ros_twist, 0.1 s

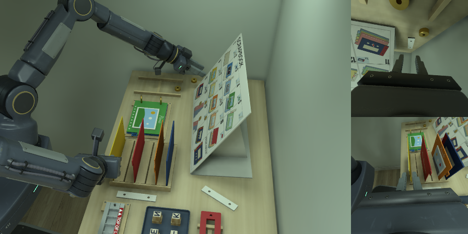R 392 122 143, -16 79 -60, 98 19 -1, 15. L 509 711 72, 76 33 -57, -38 92 2, 32. Base. Camera 784 -551 966, -21 72 -66, 95 30 2

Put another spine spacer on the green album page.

right_twist: {linear: {x: 0.000, y: 0.000, z: 0.000}, angular: {x: 0.00, y: 0.00, z: 0.00}}
right_gripper: {position: 0.015}
left_twist: {linear: {x: 0.083, y: 0.041, z: -0.078}, angular: {x: 0.00, y: 0.00, z: 0.00}}
left_gripper: {position: 0.032}
cmd_vel: {linear: {x: 0.000, y: 0.000}, angular: {z: 0.00}}
